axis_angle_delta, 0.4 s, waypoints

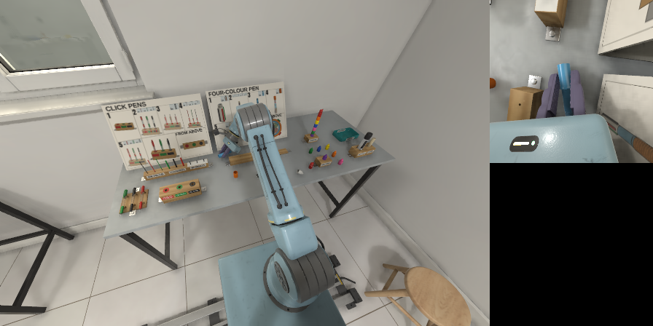R 645 103 22, -24 66 -71, 94 33 -1, 18. Camera 16 162 610, 65 -19 -73, -28 -96 0

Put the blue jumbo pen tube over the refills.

position: -0.5 -0.5 3.3; rotation: -0.50 -0.28 0.82 11.7; gripper: 0.0
